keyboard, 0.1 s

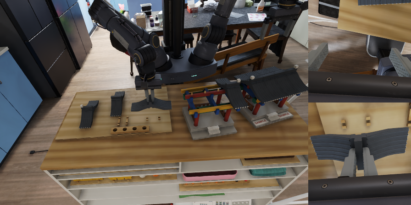R -60 539 610, 0 100 0, -100 0 0, 11. L 537 363 809, 0 100 0, -99 0 -14, 110. Base. Camera 650, -5 68 73, 100 8 0

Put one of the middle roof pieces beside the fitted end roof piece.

R> r23 s1 x11
